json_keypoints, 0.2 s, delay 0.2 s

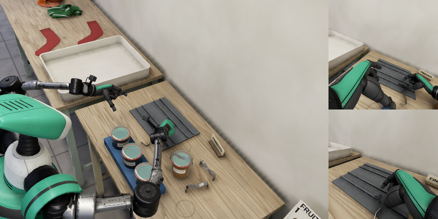R 692 15 62, 10 58 -81, 98 10 19, 10, tips 15 29 124, 16 64 126, 6 43 74, -10 40 66, -21 39 60. L 559 170 198, 39 -67 -63, -86 -50 0, 71, tips 15 12 123, 15 -105 123, 6 -44 74, -9 -40 66, -21 -39 60. Base. Camera -8 -814 1186, 48 56 -68, 78 -62 5
{"right": {"points": [679.9, -54.6, 159.2, 677.2, 13.7, 59.4, 706.0, 16.7, 65.1], "thumb": [15.0, 29.3, 124.2], "index": [15.5, 64.2, 125.7], "middle": [6.4, 43.5, 74.3], "ring": [-9.7, 40.1, 65.8], "little": [-21.4, 38.9, 59.6]}, "left": {"points": [512.2, 250.9, 273.3, 519.4, 147.4, 197.6, 598.4, 193.3, 197.5], "thumb": [15.1, 12.0, 123.1], "index": [15.3, -105.3, 123.4], "middle": [6.3, -43.5, 74.1], "ring": [-9.5, -40.2, 66.2], "little": [-21.3, -39.3, 59.6]}, "base": [0.0, 0.0, 0.000]}

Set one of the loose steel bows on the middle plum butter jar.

{"right": {"points": [676.9, -49.1, 137.3, 673.3, 21.0, 38.8, 701.8, 24.2, 44.4], "thumb": [14.8, 28.7, 123.5], "index": [15.4, 64.3, 125.7], "middle": [6.1, 43.5, 74.9], "ring": [-10.5, 40.2, 65.9], "little": [-21.1, 38.9, 60.4]}, "left": {"points": [512.2, 250.9, 273.3, 519.5, 147.4, 197.6, 598.4, 193.3, 197.5], "thumb": [15.0, 12.0, 123.3], "middle": [6.3, -43.4, 73.9], "little": [-21.1, -38.9, 59.4]}, "base": [-0.1, 0.0, 0.000]}
